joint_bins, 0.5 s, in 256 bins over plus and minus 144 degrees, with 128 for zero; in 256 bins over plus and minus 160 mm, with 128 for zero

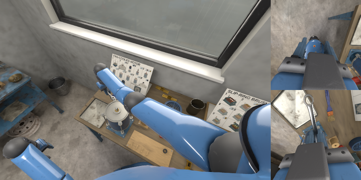R joints -27 54 36 0 -90 -2, 645 71 254, 0 0 -100, 48 -88 0, 13. L joints 42 -6 122 0 -107 0, 334 444 223, 13 12 -99, 67 -75 0, 58. Torso joints 835. Base. Head -13 53. Camera 105 -14 953, 59 -13 -80, -22 -98 0

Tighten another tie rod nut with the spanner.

128 128 128 128 129 129 0 128 128 128 128 128 128 156 128 128 128 128 128 128
